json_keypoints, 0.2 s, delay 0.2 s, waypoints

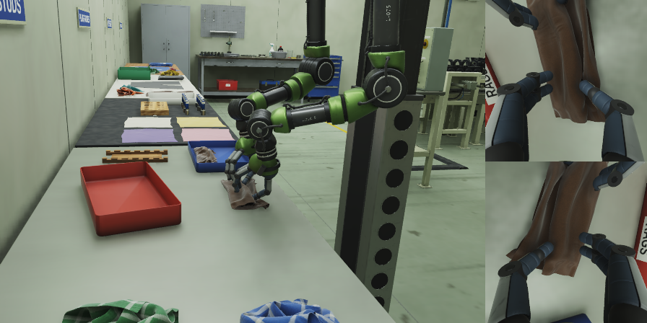R 342 -67 851, 33 39 -86, 82 33 47, 39, tips 0 -29 145, 12 28 147, -12 28 146. L 342 55 851, 33 -40 -86, -81 34 -47, 40, tips 0 29 146, 12 -28 147, -12 -28 147. Base. Camera 637 1257 1316, -22 -93 -29, -98 21 4
{"right": {"points": [302.5, -113.7, 954.4, 317.8, -76.4, 837.6, 366.6, -57.1, 865.2], "thumb": [0.0, -28.5, 145.3], "index": [11.5, 27.7, 146.6], "middle": [-11.5, 28.1, 146.3]}, "left": {"points": [302.3, 103.0, 954.1, 317.6, 65.4, 837.3, 366.4, 45.2, 865.6], "thumb": [0.0, 29.2, 145.7], "index": [11.5, -27.9, 146.7], "middle": [-11.5, -27.9, 146.8]}, "base": [0.0, 0.0, 0.000]}

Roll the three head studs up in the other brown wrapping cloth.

{"right": {"points": [312.4, -113.9, 954.8, 327.5, -76.6, 837.9, 376.7, -57.2, 865.7], "thumb": [0.0, -27.8, 145.1], "index": [11.5, 27.1, 146.5], "middle": [-11.5, 27.4, 146.2]}, "left": {"points": [312.5, 104.0, 955.0, 327.6, 66.4, 838.0, 376.7, 46.0, 866.5], "thumb": [0.0, 28.1, 144.6], "index": [11.5, -28.4, 147.0], "middle": [-11.5, -28.3, 146.9]}, "base": [-0.1, 0.1, 0.000]}
